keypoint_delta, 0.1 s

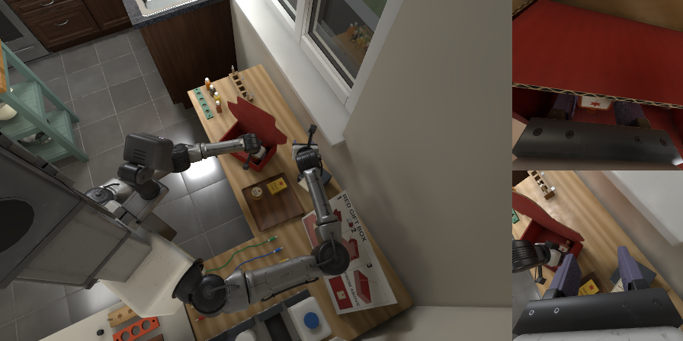R 160 1026 581, 3 64 77, 100 0 -4, 54. L -27 1298 695, 17 96 23, -80 0 59, 52. Base. Camera 1333, -3 91 42, 100 3 0

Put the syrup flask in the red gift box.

R500500500 L500509501487500508512500490 B500500500
